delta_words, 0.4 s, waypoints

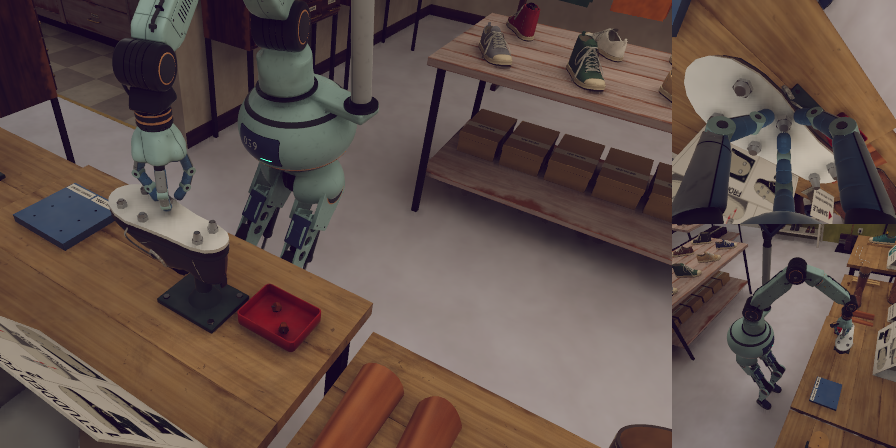R -274 589 810, 0 100 0, 95 0 -31, 27, tips 0 -21 146, 19 11 147, -19 10 147. Base. Camera 1561, 4 61 79, 100 -6 0

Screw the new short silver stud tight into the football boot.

R right 0 ccw 56 close 6t500504501i495497500m504498500 B500500500
